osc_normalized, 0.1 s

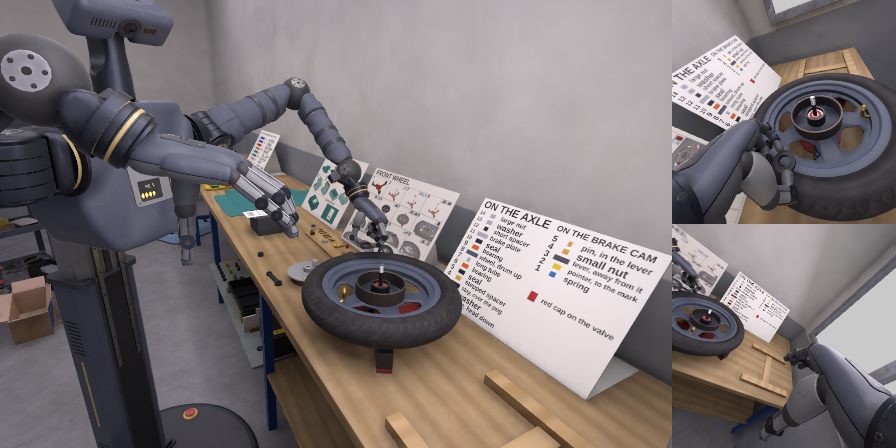R 469 -240 368, 21 14 -97, 79 55 26, 96, tips 15 -11 124, 21 103 125, 4 105 126, -13 105 122, -28 103 103. L 493 309 138, -6 -30 -95, -97 26 -2, 18, tips 17 -24 107, 18 -68 108, 6 -45 64, -10 -43 57, -22 -41 52. Base. Camera 694 -568 523, -29 89 -34, 95 32 2

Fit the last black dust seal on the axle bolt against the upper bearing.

[0.000, 0.000, 0.000, 0.000, 0.000, 0.000, -1.00, 0.000, 0.000, 0.000, 0.000, 0.000, 0.000, 0.000, 0.000, 0.000, 0.000, 0.000, 0.000, 0.000, 0.000, 0.000, 0.101, -0.133, 0.027, 0.010, 0.000, -0.099, 0.95, 0.000, 0.000, 0.000, 0.000, 0.000, 0.000, 0.000, 0.000, 0.000, 0.000, 0.000, 0.000, 0.000, 0.000, 0.000, 0.000, 0.000, 0.000]
